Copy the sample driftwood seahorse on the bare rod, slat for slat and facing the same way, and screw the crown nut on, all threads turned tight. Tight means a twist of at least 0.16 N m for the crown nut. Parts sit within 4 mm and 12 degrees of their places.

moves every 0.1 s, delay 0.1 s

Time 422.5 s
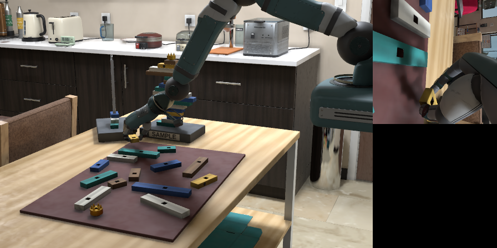C516 R457614633481581555405500468011t515529624i516566625m507543570e543496600

R505446517500503500500m500500497
R503445521500504500500
R499445525500504500500m500500497
R494446528500504499500
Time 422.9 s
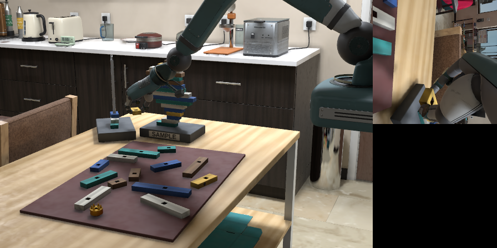C516 R459591641483581556404499472011t515529624i516566625m507543567e553482600

R490448531500504499500m500500497
R485450533500504500500
R481453535500504500500
R476457536500504500500m500501499
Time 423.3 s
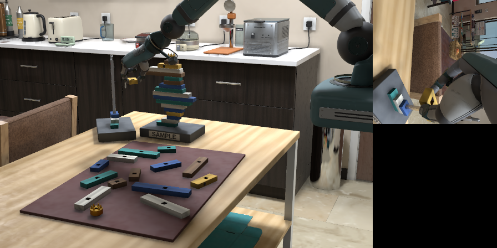C516 R454571652487581557403500477011t515529624i516566625m507543564e557479601

R472460538501503500500
R471466537501503500500
R472474533
R475484528501502501500
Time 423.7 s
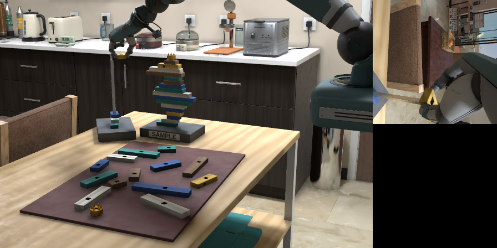C516 R441552670490582557402501482011t515529624i516566625m507544563e550491609

R480495522
R487501514501501501500
hold
R499499501
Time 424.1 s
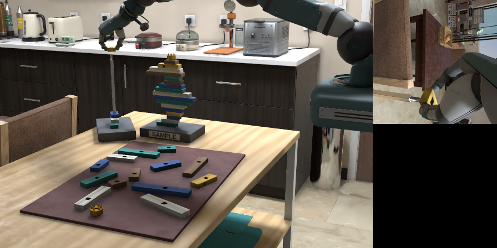C516 R434550677491581557401500484011t515529624i516566625m507544563e545503613

hold
hold
R500503500502499501500
R500505500503498501500
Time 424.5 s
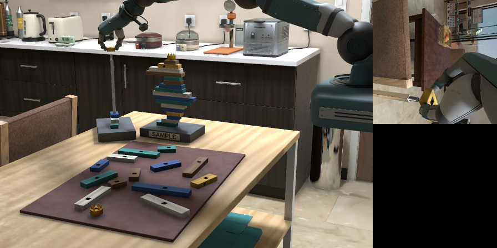C516 R434550678490581558401500484011t515529624i516566625m507544563e545503613

R501509499502499501500
R500513499
R500514500
R500514500
